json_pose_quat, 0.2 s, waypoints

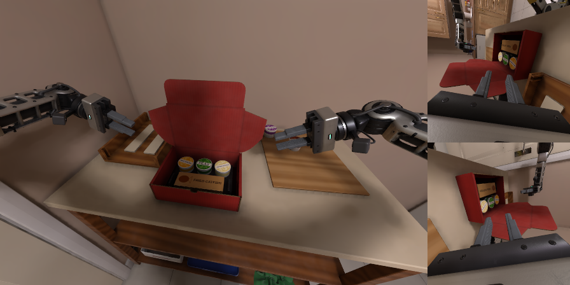R 465 -112 205, -5 91 -41, -13 40 91, 30. L 458 343 204, -1 -91 -41, 11 41 -91, 32. Base. Head 10 38. Camera 125 15 445, 78 14 -61, 17 -98 0
{"right": {"position": [0.465, -0.112, 0.205], "rotation": [0.015, -0.069, 0.837, 0.542], "gripper": 0.030}, "left": {"position": [0.458, 0.343, 0.204], "rotation": [0.025, 0.049, 0.839, -0.542], "gripper": 0.032}, "base": [0.000, 0.000, 0.000], "head": [0.174, 0.662]}

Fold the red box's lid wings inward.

{"right": {"position": [0.480, -0.115, 0.208], "rotation": [-0.091, 0.106, 0.811, 0.568], "gripper": 0.033}, "left": {"position": [0.472, 0.346, 0.208], "rotation": [-0.084, -0.122, 0.809, -0.570]}}
